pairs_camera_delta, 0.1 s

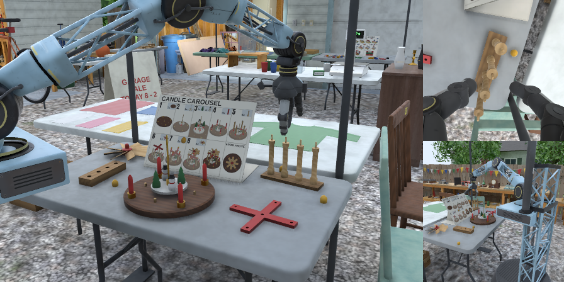R 259 -55 1392, 3 94 35, 34 -34 88, 51, tips 0 -38 176, 30 125 157, 0 36 178, -30 122 159. Base. Camera 578, -1 -95 -30

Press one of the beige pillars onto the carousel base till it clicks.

position x=+2 y=+9 z=+4 rotation rx=+0.3 ry=+0.6 rz=-0.2 grip=+1 thumb thumb_x=+0 thumb_y=+0 thumb_z=+0 index index_x=+0 index_y=+0 index_z=+0 middle middle_x=+0 middle_y=+0 middle_z=+0 ring ring_x=+0 ring_y=+3 ring_z=-3 | base forward=+0 left=+0 turn_left=+0.0
